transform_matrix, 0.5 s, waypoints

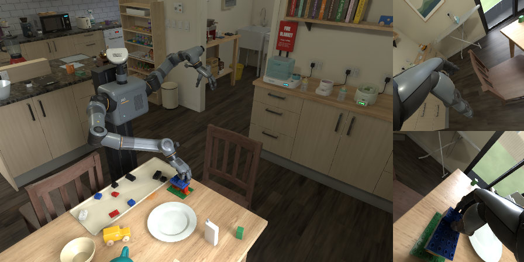R 678 -118 104, 2 1 -100, 100 4 2, 25, tips 17 26 123, 25 68 125, 6 68 124, -14 43 57. L 432 378 432, 1 0 -100, -97 -26 -1, 96, tips 17 13 122, 29 -106 123, 6 -107 125, -18 -107 121. Base. Camera 1451 -943 1106, -54 66 -52, 77 64 0
right matrix: -0.040 0.999 0.016 0.678 0.999 0.040 0.010 -0.118 0.010 0.016 -1.000 0.104; gripper: 0.025; thumb: 0.017 0.026 0.123; index: 0.025 0.068 0.125; middle: 0.006 0.068 0.124; ring: -0.014 0.043 0.057
left matrix: 0.255 -0.967 0.010 0.432 -0.967 -0.255 0.002 0.378 0.000 -0.010 -1.000 0.432; gripper: 0.096; thumb: 0.017 0.013 0.122; index: 0.029 -0.106 0.123; middle: 0.006 -0.107 0.125; ring: -0.018 -0.107 0.121
base: 0.000 0.000 0.000

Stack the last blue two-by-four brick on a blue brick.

right matrix: -0.053 0.998 0.017 0.678 0.998 0.053 0.020 -0.118 0.019 0.018 -1.000 0.101; gripper: 0.010; thumb: 0.023 0.064 0.107; index: 0.023 0.047 0.118; middle: 0.006 0.049 0.116; ring: -0.013 0.043 0.057
